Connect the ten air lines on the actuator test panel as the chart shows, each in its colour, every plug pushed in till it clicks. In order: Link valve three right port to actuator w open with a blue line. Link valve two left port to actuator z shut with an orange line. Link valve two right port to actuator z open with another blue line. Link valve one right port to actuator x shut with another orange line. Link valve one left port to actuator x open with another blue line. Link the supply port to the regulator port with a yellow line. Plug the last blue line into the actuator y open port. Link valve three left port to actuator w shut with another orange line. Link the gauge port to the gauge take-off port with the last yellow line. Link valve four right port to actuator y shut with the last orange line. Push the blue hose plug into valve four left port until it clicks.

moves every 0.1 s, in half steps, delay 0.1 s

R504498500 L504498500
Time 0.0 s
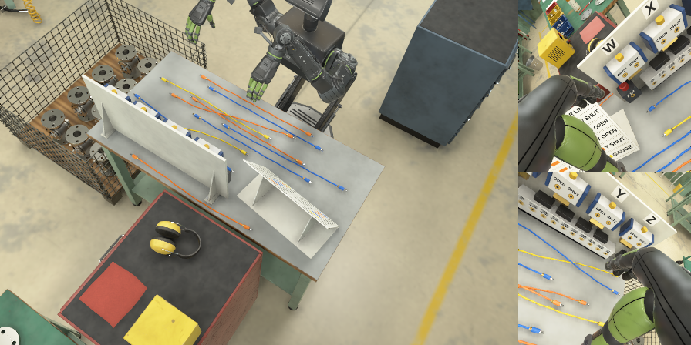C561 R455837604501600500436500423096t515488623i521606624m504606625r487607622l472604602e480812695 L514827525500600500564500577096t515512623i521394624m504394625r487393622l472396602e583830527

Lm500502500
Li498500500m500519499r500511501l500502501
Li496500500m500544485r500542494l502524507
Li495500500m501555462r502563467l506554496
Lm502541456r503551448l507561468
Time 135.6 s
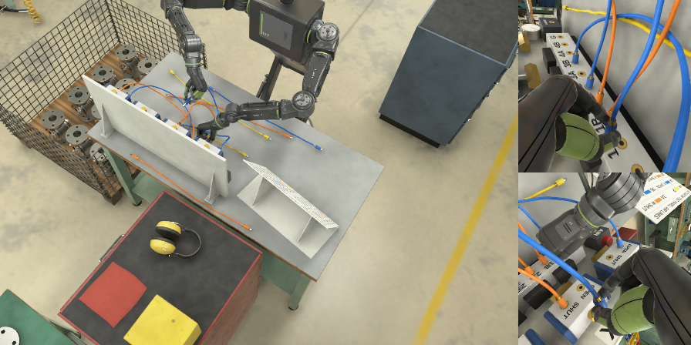C561 R444852528445571456581533453003t514535624i516560626m507545562r490543556l478542551e423814628 L455912510474574438582483445002t519464624i516440626m507455562r490457556l478458551e560855528

R506498500 L504498500
L506498500
hold
L504498500
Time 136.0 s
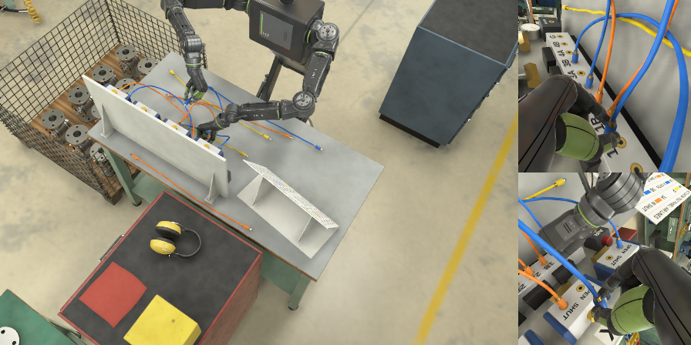C561 R444852528445571456581533452003t514535624i516560626m507545562r490543556l478542551e423814627 L455912510474574438582483445002t518465625i516440626m507455562r490457556l478458551e560855527

hold
hold
L502498502
Lt498490497
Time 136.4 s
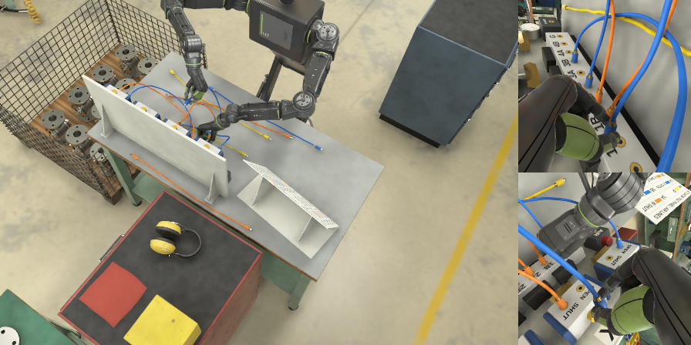C561 R444852528445571456581533452003t514535624i516560626m507545562r490543556l478542551e423814627 L456912510474574438582483445002t518465625i516440626m507455562r490457556l478458551e560855527

hold
hold
hold
hold
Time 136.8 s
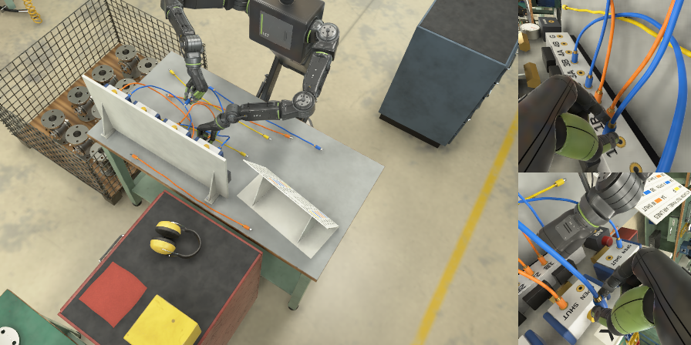C561 R444852528445571456581533452003t514535624i516560626m507545562r490543556l478542551e423814627 L456912510474574438582483445002t515465625i516440626m507455562r490457556l478458551e560855527

Rt502510497
hold
L502502500t501487496i502513496
L502510496
L502520492
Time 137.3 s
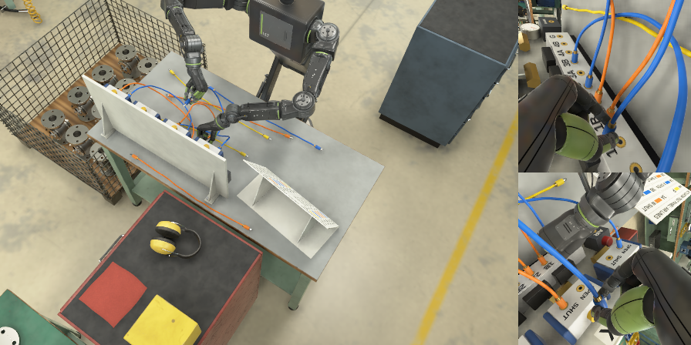C561 R444852528445571456581533452003t514535624i516560626m507545562r490543556l478542551e423814627 L455912510474574438582483445002t515465625i516440626m507455562r490457556l478458551e560855528

L505528490498502500500
L503526488
L501518488
L497508490
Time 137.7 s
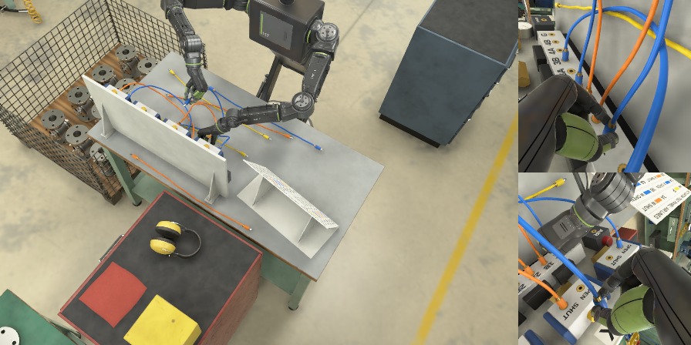C561 R444852528445571456581533452003t515535624i516560626m507545562r490543556l478542551e423814627 L456918507473574438581483445002t515465625i516440626m507455562r490457556l478458551e559858529

L494502492
L494498492
L497496490
L498496494
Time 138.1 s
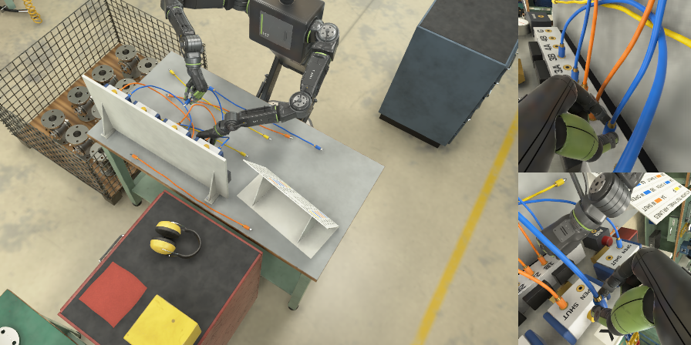C561 R444852528445571456581533452003t515535624i516560626m507545562r490543556l478542551e423814627 L454919505473574438581483444002t515465625i516440626m507455562r490457556l478458551e557859530

L500496498
Lt501485495i502515495
Lt501483494i503518494
Lt501480492i503520492
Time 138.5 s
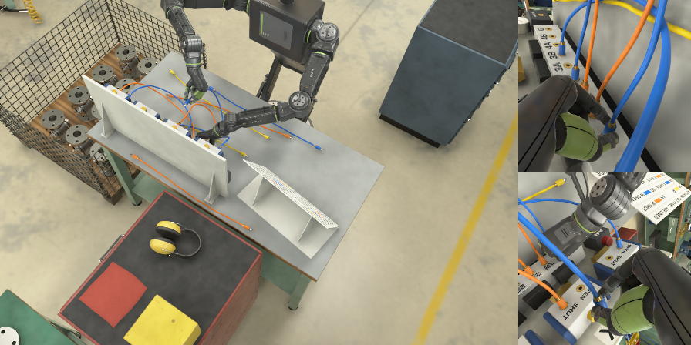C561 R444852528445571456581533452003t515535624i516560626m507545562r490543556l478542551e423814627 L454919504473574438581483444002t516464625i516440626m507455562r490457556l478458551e556859530

Lt502477491i504522491
Lt502475490i504525489
Lt502473488i505527487
Lt501477491i501524490
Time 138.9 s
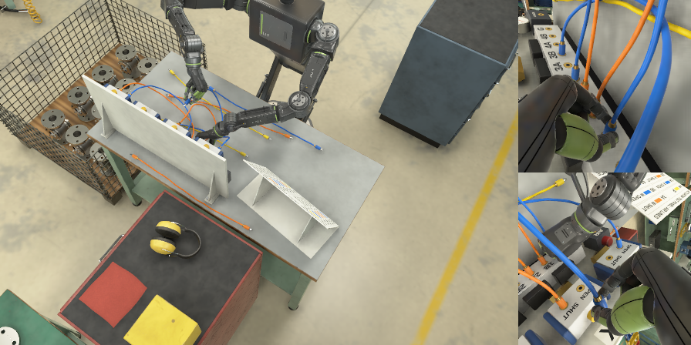C561 R444852528445571456581533452003t515535624i516560626m507545562r490543556l478542551e423814627 L454919504473574438581483445001t516464624i519440626m507455562r490457556l478458551e556858530

Lt503473488i502527487
L500498500t504471487i504529486
L498500498t503477491i502523490
L496498492t503474489i505526488
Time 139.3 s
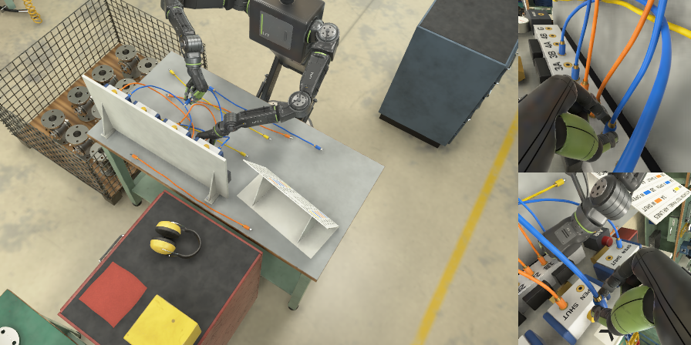C561 R444852528445571456581533452003t515535624i516560626m507545562r490543556l478542551e423814627 L454919504473574438581483444001t515464624i516441626m507455562r490457556l478458551e556859530

L493498484t503471487i506528487
L491496479t503469485i506530485
L489496477
R502498498 L491496477t500469486e482494507
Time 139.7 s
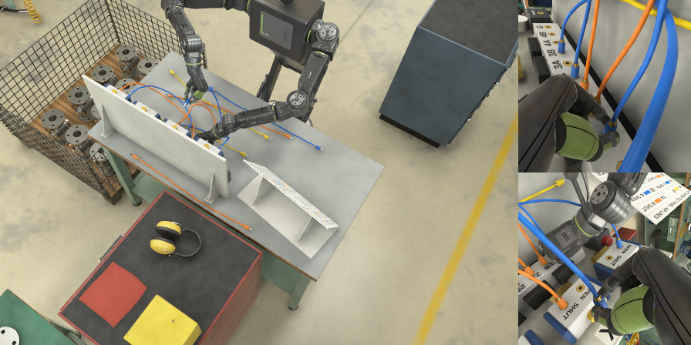C561 R444852528445571456581533452003t515535624i516560626m507545562r490543556l478542551e423814627 L452920502473574439581483444001t518464624i516441625m507455562r490457556l478458551e554859531

L493498480t500469486
hold
hold
hold
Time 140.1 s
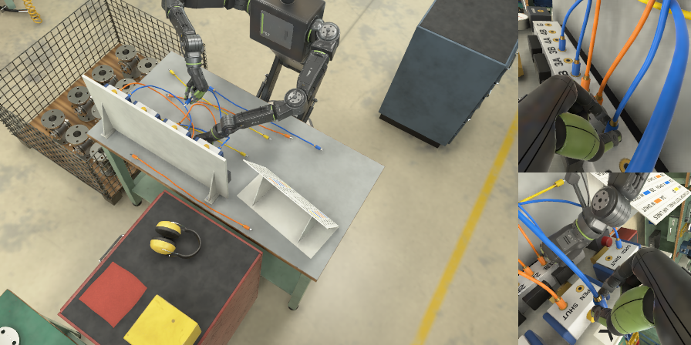C561 R444852528445571456581533452003t515535624i516560626m507545562r490543556l478542551e424814627 L451919501473574439581483444001t521465625i516442625m507455562r490457556l478458551e552858532

hold
hold
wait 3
L504498496t498470486i505528486
L508498502t498472488i505526488
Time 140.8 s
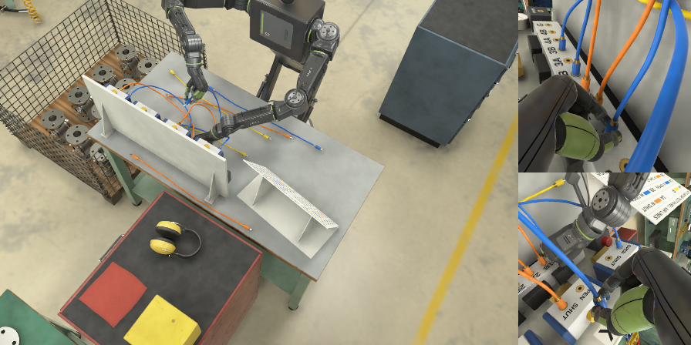C561 R444852528445571456581533452003t515535624i516560626m507545562r490543556l478542551e423814627 L451919501473574439581483444001t521465625i516442625m507455562r490457556l478458551e552858532

L508498502t499473488i505525488
Lt500474489i505525489
Lt500475489i505524489
Lt500476490
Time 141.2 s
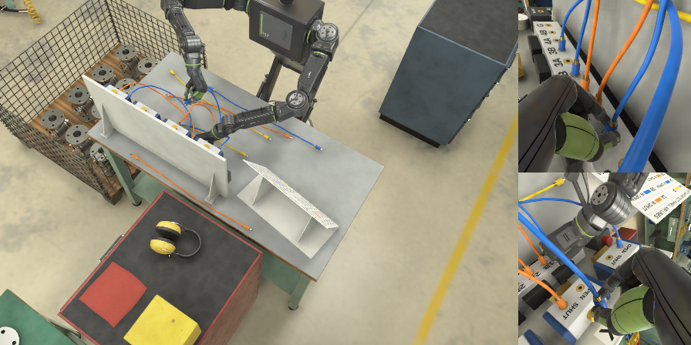C561 R444852527445571456581533453003t515535624i516560626m507545562r490543556l478542551e423814627 L452919501473574438581483444001t519464624i516441625m507455562r490457556l478458551e554858531

Lt500483494i503517494
Lt499489497i502511497
hold
Li502512496
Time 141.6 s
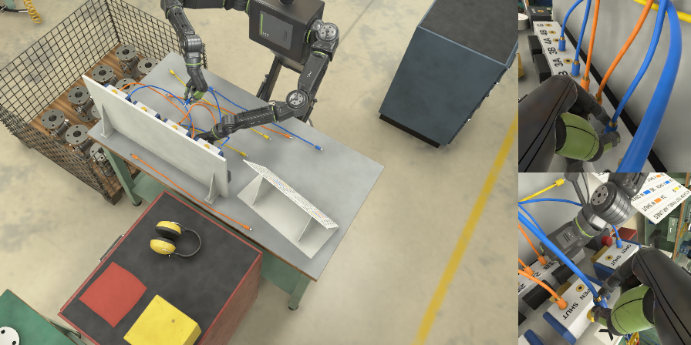C561 R444852528445571456581533452003t515535624i516560626m507545562r490543556l478542551e423814627 L452919501473574438581483444002t518465625i516440626m507455562r490457556l478458551e554858531

L502498500t500489497
L502498498t500492497i501510497
L500498496t500497499i501503499
L500498494t500501500i500499500
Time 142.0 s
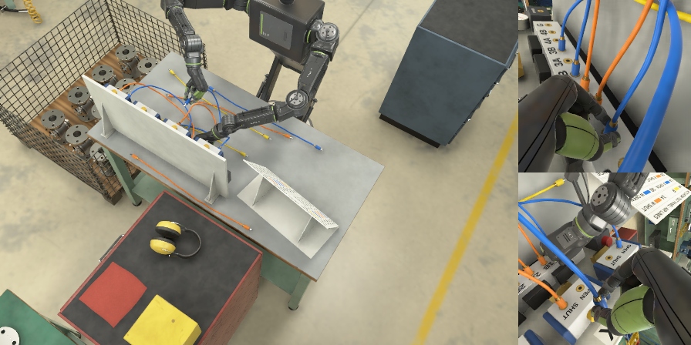C561 R444852528445571456581533452003t515535624i516560626m507545562r490543556l478542551e423814627 L452919501473574438581483444003t518465625i515440626m507455562r490457556l478458551e554858531

L500498496t500503500i500496500
L502496500t499505500i499495500
L509486517t498511499i499490499m500500502r500502503l500500502
L516472533t498508500i500493500m500501507r500502506l501502505
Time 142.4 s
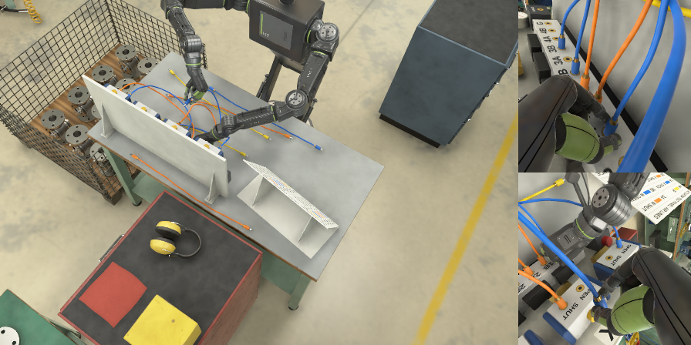C561 R444852527445571456581533453003t515535624i516560626m507545562r490543556l478542551e423814627 L452919501474574438581483445009t518469625i515435626m507455563r490457556l478458551e553858531

L521448547t498505500i500497500m499501506r500502506l500501503
L525430555500496500500t498501500m499500506r500500503l501502505
L523426557500490500500m500500506r500500502
R502502500 L523432553500484502500m500500505r500500502
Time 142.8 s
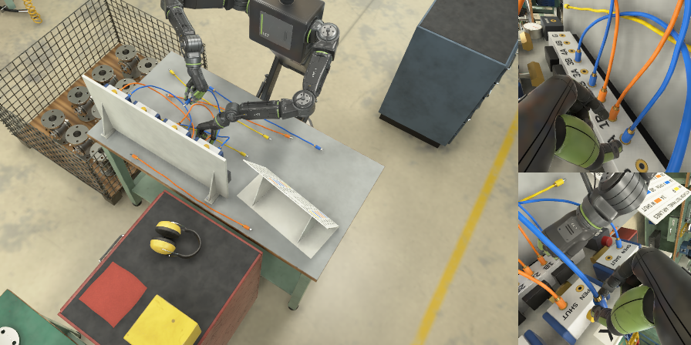C561 R444852528445571456581533452003t515535624i516560626m507545562r490543556l478542551e423814627 L456908511474573437582483446018t516476625i515430626m506456570r490460562l478460556e560853527

R504510494 L527450550498476502500l500500502
R509522486 L533466550498466502500r500500502e500498500
R515542475 L537480550498462502500r500500502e494506504
R518560465 L541484548496462504500e492512506
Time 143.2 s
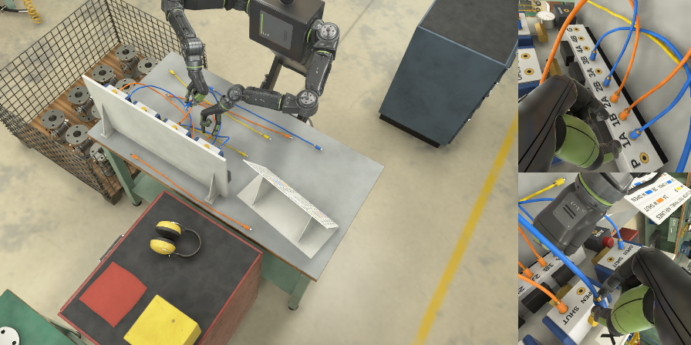C561 R445856525445571456581533452003t515535624i516560626m507545562r490543556l478542551e424815626 L462898521486572432592483464017t515475624i515430626m506456574r490460565l478461559e563851525

R518568461 L544490545496460504500e488516507
R514562461t501511497 L548494541496460504500
R510546472t501513496i502488496m500500501 L552500537496460504500
R505526484t501511497i502490497 L552504535496462504500
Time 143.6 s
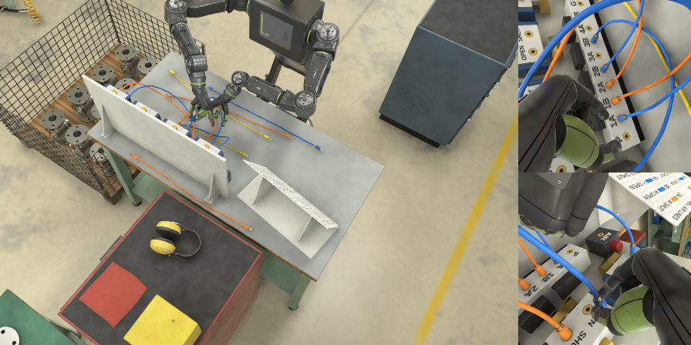C561 R448870517445572457581534452003t514535624i516560626m507545562r490543556l478542551e427821618 L472897530504570429599486492017t515475624i515430626m506456574r490460565l478461559e561854527

R504510494t501509497i501491497 L552510531496462502500
L555516525496460502500
R502498500 L555522519496460502500
Rt502510497 L551528511496462502500
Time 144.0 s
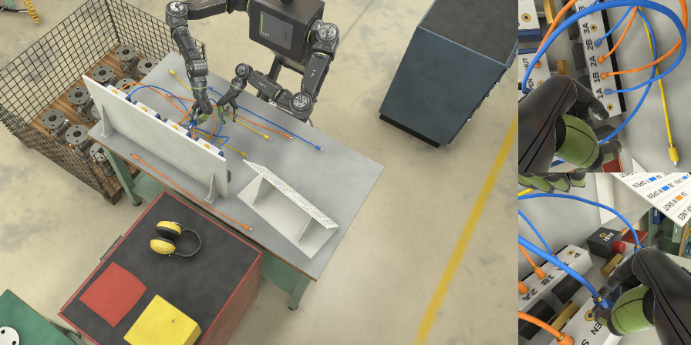C561 R449872515445571456581533452003t514535624i516560626m507545563r490543556l478542551e428823615 L484899536522568430597490521017t515475624i515430626m506456574r490460565l478461559e558859529

L546536499496462502500e493528516
L541540488496460502500
L529542476496460502500
R502498502 L520544465496462502500
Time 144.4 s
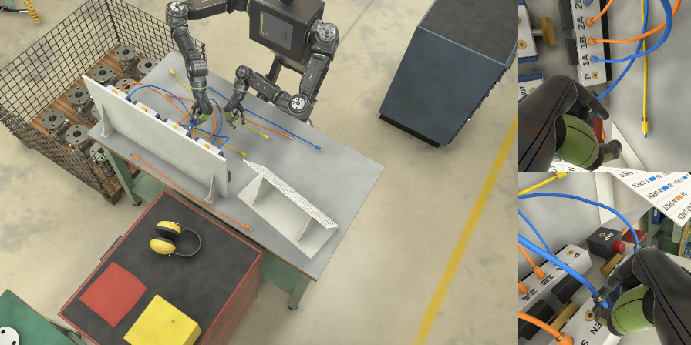C561 R449872515445571456581533452003t514535624i516560625m507545563r490543556l478542551e428823615 L494907535540567438587492548017t515475624i515430626m506456574r490460565l478461559e557866533

L513542455496462504500
L507538450496462504500
L503536448496462504500
L501534446496462504500
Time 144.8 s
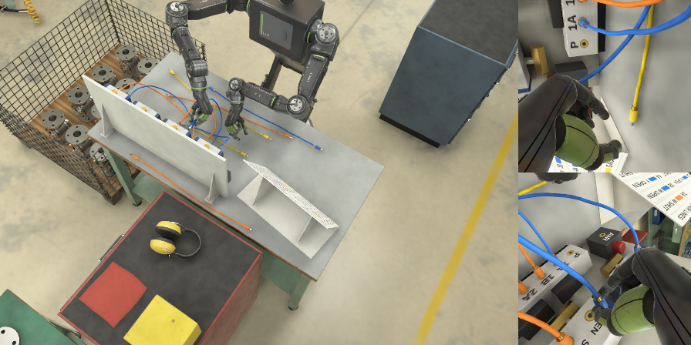C561 R448872515445571456581533452003t514535624i516560625m507545563r490543556l478542551e428823615 L496916526555566450570496571017t515475624i515430626m506456574r490460565l478461559e556872536

L501530450496466504500
L503526454496472504500
L504520468498482504500
L505510480498490502500
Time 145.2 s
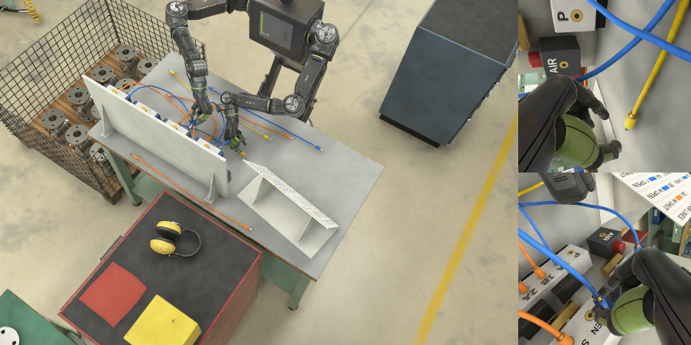C561 R448872515445571456581533452003t514535624i516560625m507545563r490543556l478542551e428823615 L497923516565566462551499586017t515475624i515430626m506456574r490460566l478461559e552874540

L502502492
hold
hold
hold
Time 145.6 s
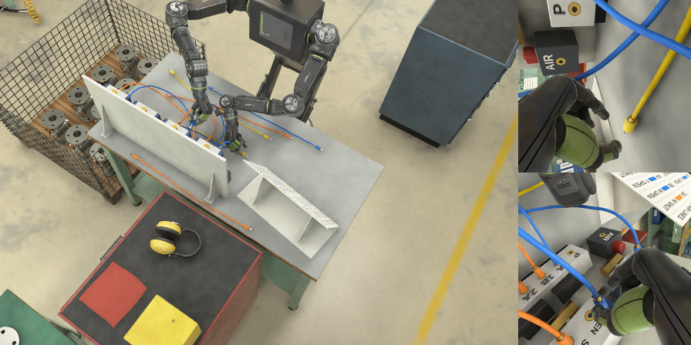C561 R448872515445571456581533452003t514535624i516560625m507545563r490543556l478542551e428823615 L497924514565567464549500587017t515475624i515430626m506456574r490460566l478461559e552875541

hold
hold
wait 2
R498506500502502500500t503511497i502490497
R492516500502506500500t503513496i502489496
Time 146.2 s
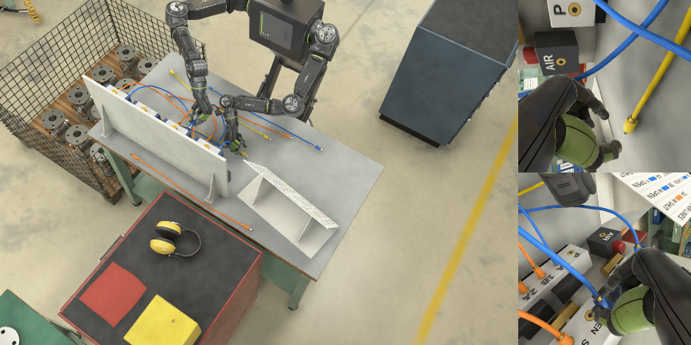C561 R448872515445571456581533452003t514535624i516560625m507545563r490543556l478542551e428823615 L497924514565567464549500587017t515475624i515430626m506456574r490460566l478461559e552875541

R488524499502508500500i502488496
R488526497502508498500
R488520493
R490512491500504500500
